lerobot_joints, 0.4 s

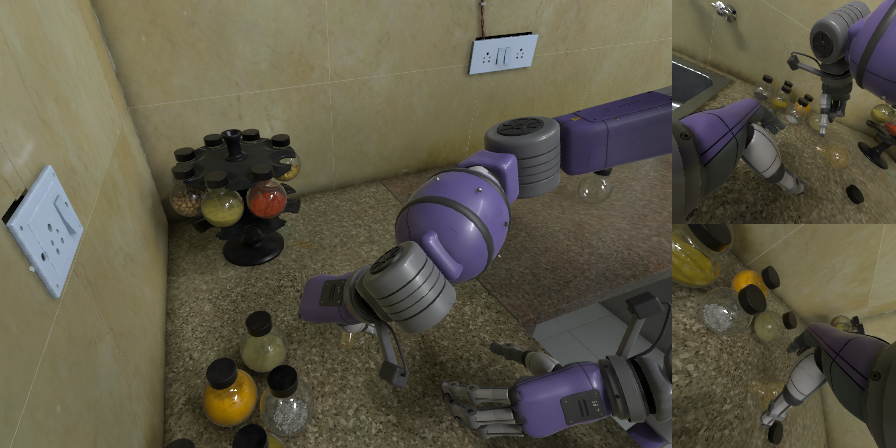R joints 98 27 -80 62 31 -96 60, 628 -300 95, -29 -40 -87, 81 -59 0, 71, tips 15 -12 123, 15 104 124, 6 43 74, -10 40 66. L joints 82 19 -94 107 -9 -61 151, 488 -158 97, 26 -82 -50, -95 -30 0, 86, tips 15 4 124, 21 -97 126, 4 -98 125, -12 -98 122. Torso joints 441. Camera 743 64 534, -26 -78 -56, -94 34 -4
{"right_j1.pos": 97.8, "right_j2.pos": 27.2, "right_j3.pos": -80.1, "right_j4.pos": 62.4, "right_j5.pos": 30.7, "right_j6.pos": -96.5, "right_j7.pos": 60.1, "right_grip.pos": 74, "right_thumb_x.pos": 15.0, "right_thumb_y.pos": -12.2, "right_thumb_z.pos": 123.0, "right_index_x.pos": 15.0, "right_index_y.pos": 103.5, "right_index_z.pos": 124.4, "right_middle_x.pos": 5.8, "right_middle_y.pos": 43.3, "right_middle_z.pos": 74.3, "right_ring_x.pos": -9.7, "right_ring_y.pos": 39.9, "right_ring_z.pos": 66.0, "left_j1.pos": 82.0, "left_j2.pos": 18.7, "left_j3.pos": -94.0, "left_j4.pos": 107.5, "left_j5.pos": -9.0, "left_j6.pos": -60.8, "left_j7.pos": 151.3, "left_grip.pos": 90, "left_thumb_x.pos": 15.2, "left_thumb_y.pos": 3.8, "left_thumb_z.pos": 124.2, "left_index_x.pos": 21.0, "left_index_y.pos": -97.4, "left_index_z.pos": 125.5, "left_middle_x.pos": 4.1, "left_middle_y.pos": -97.6, "left_middle_z.pos": 125.2, "left_ring_x.pos": -12.4, "left_ring_y.pos": -98.1, "left_ring_z.pos": 121.6, "t1.pos": 440.9}

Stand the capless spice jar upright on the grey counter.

{"right_j1.pos": 96.6, "right_j2.pos": 27.0, "right_j3.pos": -80.2, "right_j4.pos": 61.8, "right_j5.pos": 30.2, "right_j6.pos": -95.4, "right_j7.pos": 60.7, "right_grip.pos": 66, "right_thumb_x.pos": 15.0, "right_thumb_y.pos": -2.7, "right_thumb_z.pos": 124.5, "right_index_x.pos": 15.1, "right_index_y.pos": 100.2, "right_index_z.pos": 124.9, "right_middle_x.pos": 6.1, "right_middle_y.pos": 43.4, "right_middle_z.pos": 74.9, "right_ring_x.pos": -9.7, "right_ring_y.pos": 39.9, "right_ring_z.pos": 65.8, "left_j1.pos": 82.0, "left_j2.pos": 18.7, "left_j3.pos": -94.0, "left_j4.pos": 107.4, "left_j5.pos": -8.9, "left_j6.pos": -60.7, "left_j7.pos": 151.3, "left_grip.pos": 90, "left_thumb_x.pos": 15.3, "left_thumb_y.pos": 4.1, "left_thumb_z.pos": 124.2, "left_index_x.pos": 21.0, "left_index_y.pos": -97.5, "left_index_z.pos": 124.9, "left_middle_x.pos": 4.1, "left_middle_y.pos": -97.7, "left_middle_z.pos": 125.2, "left_ring_x.pos": -12.4, "left_ring_y.pos": -97.7, "left_ring_z.pos": 121.6, "t1.pos": 440.9}
